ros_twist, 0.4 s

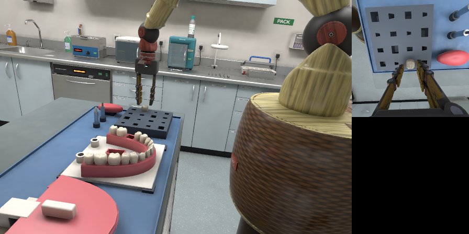R 517 -364 91, 0 0 -100, 99 -11 0, 38. Base. Camera 415 565 404, -4 -92 -38, -100 0 10

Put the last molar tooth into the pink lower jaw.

twist: {linear: {x: 0.002, y: 0.004, z: -0.047}, angular: {x: 0.00, y: 0.00, z: 0.00}}
gripper: {position: 0.038}
cmd_vel: {linear: {x: 0.000, y: 0.000}, angular: {z: 0.000}}
